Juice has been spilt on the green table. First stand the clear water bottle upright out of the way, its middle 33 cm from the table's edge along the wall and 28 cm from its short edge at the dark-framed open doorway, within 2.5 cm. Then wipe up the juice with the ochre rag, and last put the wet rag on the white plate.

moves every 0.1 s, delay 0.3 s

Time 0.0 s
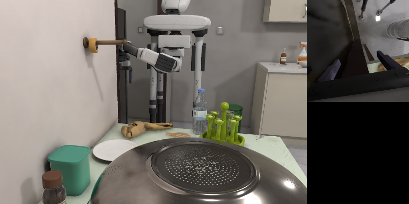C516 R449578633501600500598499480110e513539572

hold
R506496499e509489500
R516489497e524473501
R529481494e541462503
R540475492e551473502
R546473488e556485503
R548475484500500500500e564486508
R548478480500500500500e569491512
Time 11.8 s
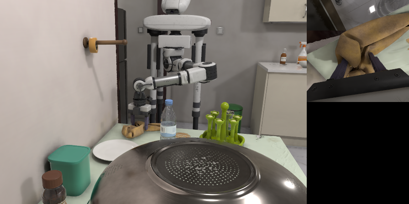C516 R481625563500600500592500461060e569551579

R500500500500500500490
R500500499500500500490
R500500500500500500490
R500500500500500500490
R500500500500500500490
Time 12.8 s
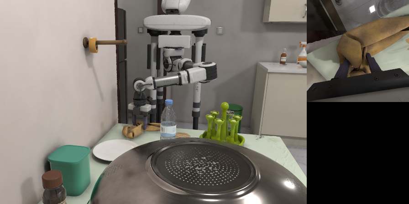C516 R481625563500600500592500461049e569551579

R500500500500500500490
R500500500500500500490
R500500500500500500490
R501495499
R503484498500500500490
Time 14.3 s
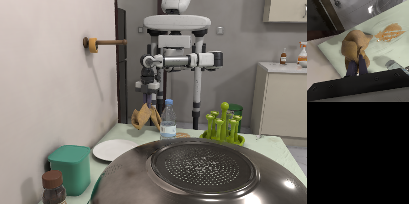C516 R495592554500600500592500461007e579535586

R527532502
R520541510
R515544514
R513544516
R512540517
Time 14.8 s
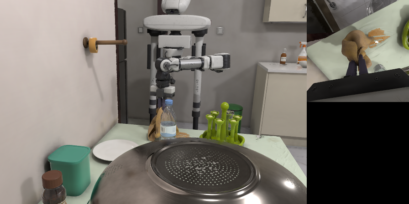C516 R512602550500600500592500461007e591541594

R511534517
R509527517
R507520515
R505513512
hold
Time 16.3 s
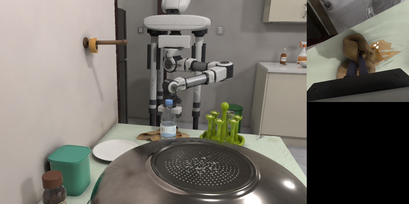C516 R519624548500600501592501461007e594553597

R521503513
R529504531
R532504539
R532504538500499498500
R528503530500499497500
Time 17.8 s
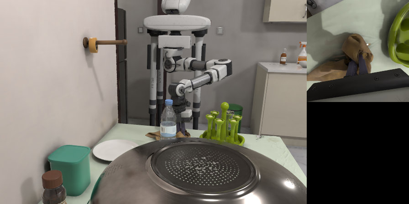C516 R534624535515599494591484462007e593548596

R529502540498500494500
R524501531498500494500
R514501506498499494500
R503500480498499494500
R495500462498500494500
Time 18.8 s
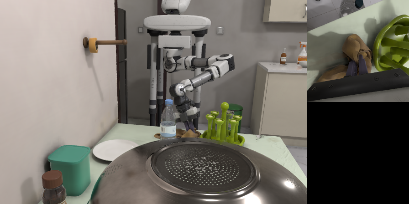C516 R546624536535592484585462465007e594543598

R514500530499500499500
R516501537501500503500
R515502534503500505500e526500530
R511501527503500506500
R499501508503500506500
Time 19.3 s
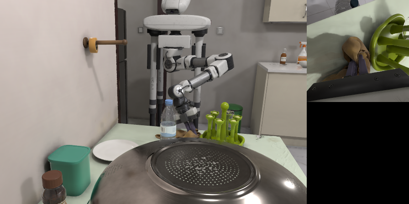C516 R550624541537591483584459465007e598541602

R487501487503500505500
R478502472502500503500
R475501468501500502500
R475501469501500503500
R479502476502500505500
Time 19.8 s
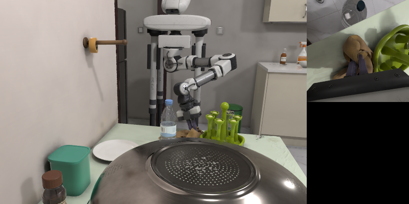C516 R548624542529595487588468464007e599543603

R488502498502500506500
R498503521502500506500e515507515
R504503539503500506500
R508503544503500506500
R507503544503500506500
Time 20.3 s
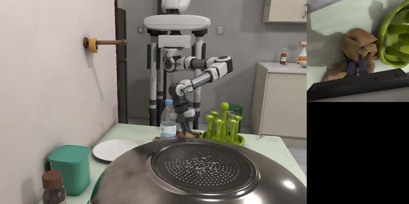C516 R540624537522597490590476463007e595545599

R504501536503500506500
R493502512503500506500
R482502485503500506500
R474501467504500506500
R471501461504500506500e475514468
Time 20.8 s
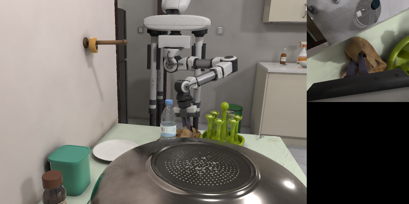C516 R542624554511599494592487462007e605546611

R471501462503500506500e475515471
R475502471502500506500
R486502496
R496502522
R504502541
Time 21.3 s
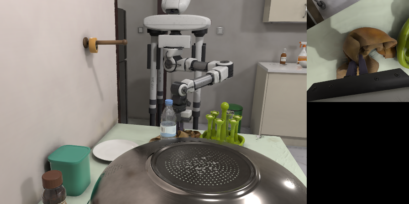C516 R528624537501600500592499462007e594552597

R507502548
R506502547
R502502539
R491501515
R479501490
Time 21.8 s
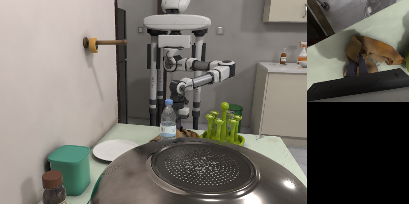C516 R529624554500600500592500461007e602551606

R470502472
R469499468e471506468
R478489477498500501500
R487476487496500502500
R492461492493500503500
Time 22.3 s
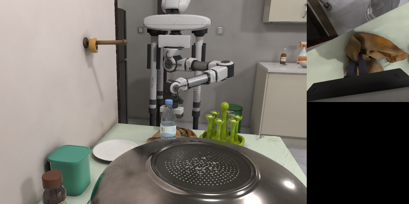C516 R519624550501600501592500462007e594552597

R491452492492500504500
R488449489492500504500
R486448487492500504500
R483450485492500504500
R482453485492500504500
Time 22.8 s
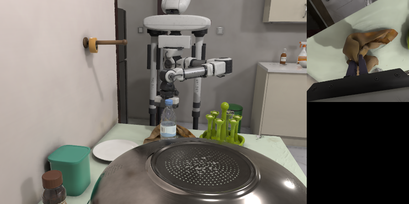C516 R513605544496599489592500462007e593544596

R484463487493500503500
R489474490495500502500
R493487494
R498495497
hold
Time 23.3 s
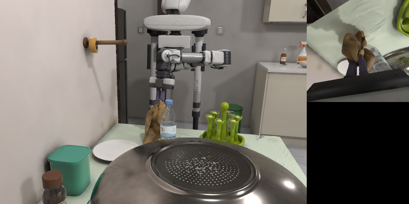C516 R505584538490597477592500462007e589535595

hold
hold
hold
hold
hold
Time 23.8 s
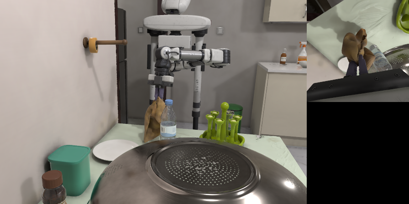C516 R504583537490597477592500462007e589534594

hold
hold
hold
hold
hold
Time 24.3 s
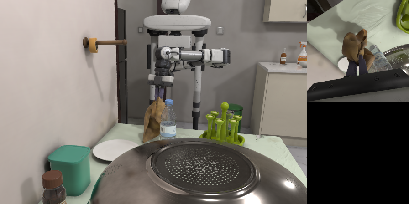C516 R504583537490597477592500462007e589534594

hold
hold
hold
hold
hold
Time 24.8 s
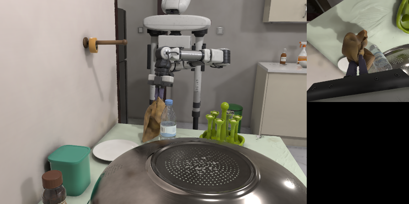C516 R504583537490597477592500462007e589534594

hold
hold
hold
hold
hold
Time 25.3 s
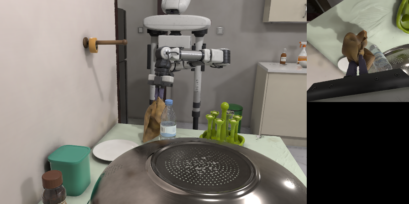C516 R504583537490597477592500462007e589534594

hold
hold
hold
hold
hold
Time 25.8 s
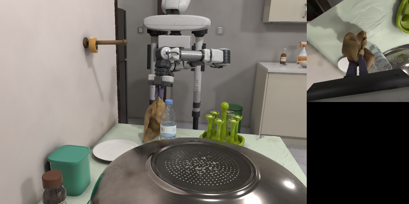C516 R504583537490597477592500462007e589534594

hold
hold
hold
hold
hold
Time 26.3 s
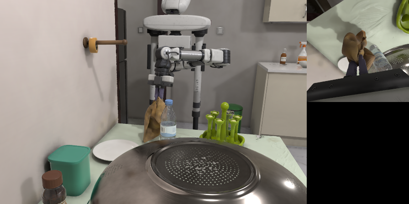C516 R504583537490597477592500462007e589534594

hold
hold
hold
hold
hold
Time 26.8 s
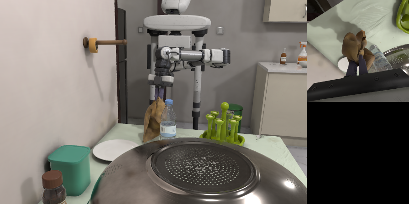C516 R504583537490597477592500462007e589534594

hold
hold
hold
hold
hold
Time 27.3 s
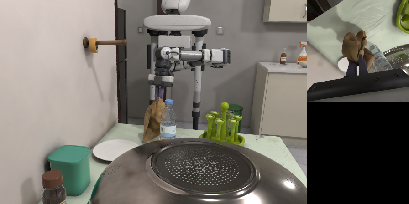C516 R504583537490597477592500462007e589534594

hold
hold
hold
hold
hold
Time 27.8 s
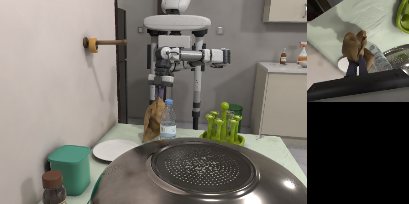C516 R504583537490597477592500462007e589534594

hold
hold
hold
hold
R498500499
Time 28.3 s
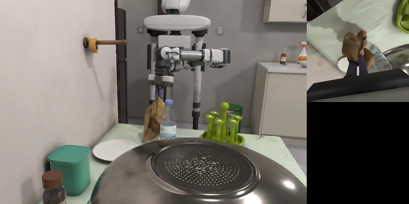C516 R504583537490597477592500462007e589534594

R490499492497500501500
R480497483494500503500
R469496473491500504500e481506483
R461495466489500505500
R457495463487500505500
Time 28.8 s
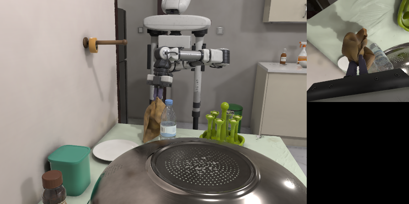C516 R500582533489596473592500462007e586534592

R456495462487500506500
R456495463488500505500
R456496463490500504500
R457498464492500504500
R460503467494500503500
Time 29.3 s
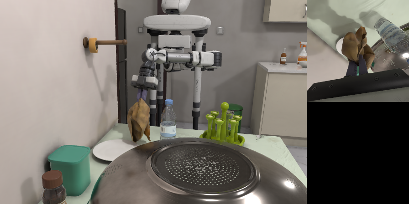C516 R479580515481587454592500462007e571536581

R469514475
R479526484499500500500
R491537494502500500500
R498543501503500499500
R502545505503500499500e500525498
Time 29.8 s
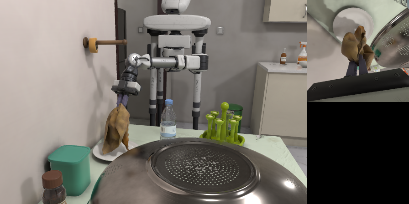C516 R462585500478583448592500462007e554540574

R502544506503500498500
R502540505504500499500
R502534503503500499500
R502527503502500499500
R501521503502500499500
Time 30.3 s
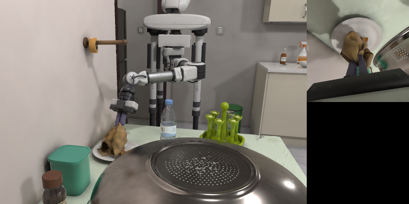C516 R462607502480586453592500462007e553551573

R500512502
hold
R500500500
hold
R500500500500500500540
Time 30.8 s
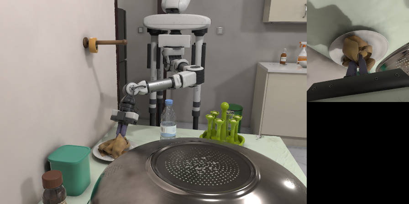C516 R462616503481587455592501462007e552555573

R500500500500500500540
R500500500500500500540
R500500500500500500540
R500500500500500500538
hold
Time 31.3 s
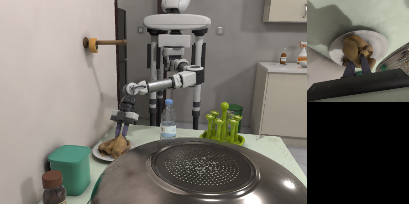C516 R462616503481587455592500462032e552555573

hold
hold
R500498501
R502488504
R504476509
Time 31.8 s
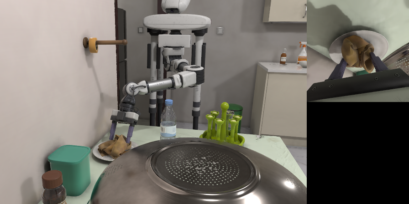C516 R462616503481587455592500462070e552555573

R508463517
R511455523
R513455530
R514461534
R513471530
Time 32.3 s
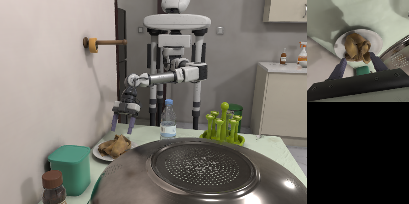C516 R465602509481587455592500462070e558547574

R510480523
R505490512e508496504
R502497505e503502501
hold
hold
